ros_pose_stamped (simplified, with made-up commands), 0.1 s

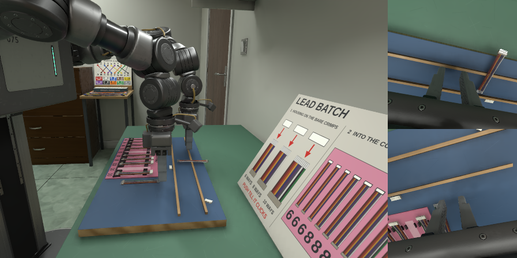R 582 -128 62, 1 0 -100, 29 -96 0, 23. L 601 114 59, 0 0 -100, 30 -95 0, 28. Camera 750 -638 339, -16 95 -28, 98 18 2
right_pose: {position: {x: 0.5822, y: -0.1281, z: 0.0623}, orientation: {x: 0.989, y: 0.147, z: 0.004, w: 0.002}}
right_gripper: {position: 0.0230}
left_pose: {position: {x: 0.6012, y: 0.1142, z: 0.0589}, orientation: {x: 0.988, y: 0.154, z: 0.000, w: 0.002}}
left_gripper: {position: 0.0276}

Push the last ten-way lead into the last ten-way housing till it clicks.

right_pose: {position: {x: 0.5504, y: -0.1061, z: 0.0591}, orientation: {x: 0.990, y: 0.144, z: 0.001, w: 0.000}}
left_pose: {position: {x: 0.6115, y: 0.1515, z: 0.0477}, orientation: {x: 0.988, y: 0.154, z: 0.000, w: 0.001}}
